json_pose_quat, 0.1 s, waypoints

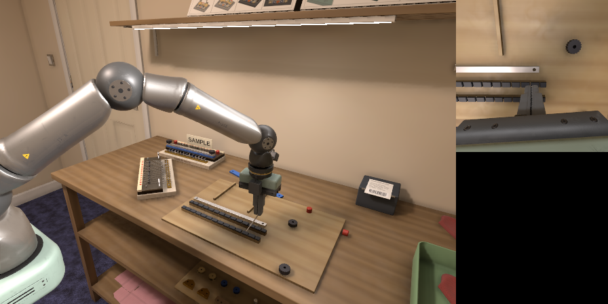R 543 -403 877, 0 0 -100, 11 -99 0, 1. Base. Camera -67 -711 1343, 76 52 -38, 57 -82 0
{"arm": {"position": [0.543, -0.403, 0.877], "rotation": [0.001, 0.999, 0.055, 0.000], "gripper": 0.001}, "base": [0.000, 0.000, 0.000]}

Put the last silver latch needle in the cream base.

{"arm": {"position": [0.562, -0.298, 0.901], "rotation": [-0.001, 0.966, 0.259, -0.002], "gripper": 0.000}, "base": [0.000, -0.001, 0.000]}
